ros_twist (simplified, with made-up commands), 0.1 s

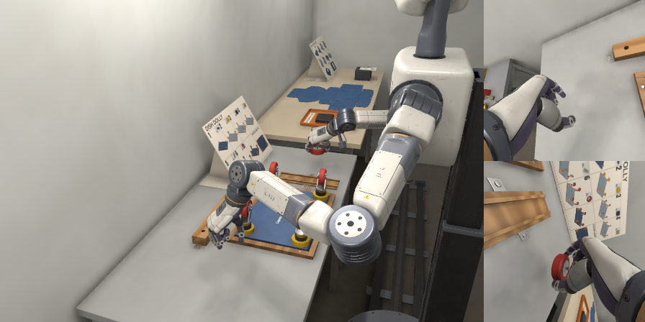R 424 -413 83, 14 -52 -85, 96 27 -1, 38, tips 15 9 125, 15 80 125, 6 45 63, -10 41 57, -22 41 51. L 490 380 146, -21 -12 -97, -86 -46 25, 30, tips 15 -16 124, 15 -78 125, 6 -44 74, -10 -40 66, -21 -39 59. Base. Camera 88 1218 847, 35 -83 -44, -93 -37 -4

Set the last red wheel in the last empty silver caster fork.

right_twist: {linear: {x: -0.039, y: 0.255, z: 0.076}, angular: {x: 0.64, y: 0.21, z: 0.55}}
right_gripper: {position: 0.023}
right_thumb: {thumb_x: 0.000, thumb_y: 0.000, thumb_z: 0.000}
right_index: {index_x: 0.000, index_y: 0.000, index_z: 0.000}
right_middle: {middle_x: 0.000, middle_y: 0.000, middle_z: 0.000}
right_ring: {ring_x: -0.008, ring_y: 0.016, ring_z: -0.015}
right_little: {little_x: 0.000, little_y: 0.000, little_z: 0.000}
left_twist: {linear: {x: 0.000, y: 0.000, z: 0.000}, angular: {x: 0.00, y: 0.00, z: 0.00}}
left_gripper: {position: 0.030}
left_thumb: {thumb_x: 0.000, thumb_y: 0.000, thumb_z: 0.000}
left_index: {index_x: 0.000, index_y: 0.000, index_z: 0.000}
left_middle: {middle_x: 0.000, middle_y: 0.000, middle_z: 0.000}
left_ring: {ring_x: 0.000, ring_y: 0.000, ring_z: 0.000}
left_little: {little_x: 0.000, little_y: 0.000, little_z: 0.000}
cmd_vel: {linear: {x: 0.000, y: 0.000}, angular: {z: 0.00}}
